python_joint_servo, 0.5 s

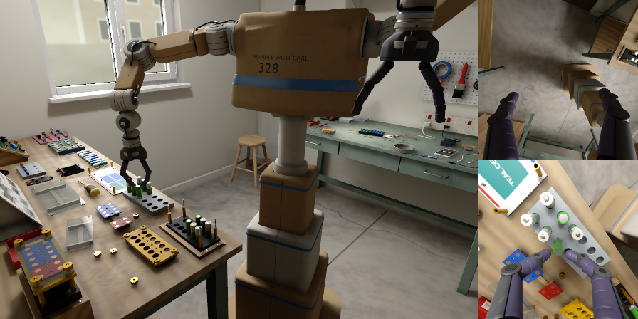R joints 72 69 -116 90 -47 -6 -8, 278 -502 883, 0 0 -100, -46 89 0, 23, tips 0 -20 146, 0 19 147. L joints 135 39 -116 108 -84 33 -118, 362 303 1242, 0 0 -100, 0 -100 0, 126, tips 0 75 146, 0 -74 147. Torso joints 666. Base. Camera 1022 276 1371, -84 -40 -36, -43 90 0
right.servo_j([1.256, 1.209, -2.029, 1.567, -0.813, -0.109, -0.134])
right.gripper.move(0.023)
right.move_thumb(0.000, -0.020, 0.146)
right.move_index(0.000, 0.019, 0.147)
left.servo_j([2.349, 0.684, -2.030, 1.881, -1.463, 0.572, -2.051])
left.gripper.move(0.126)
left.move_thumb(0.000, 0.075, 0.146)
left.move_index(0.000, -0.074, 0.147)
torso.move(0.666)
base.move(0.000, 0.000, 0.000)

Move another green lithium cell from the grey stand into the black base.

right.servo_j([1.209, 1.170, -2.043, 1.515, -0.755, -0.100, -0.138])
right.gripper.move(0.022)
right.move_index(0.000, 0.019, 0.146)
left.servo_j([2.347, 0.685, -2.030, 1.884, -1.462, 0.570, -2.049])
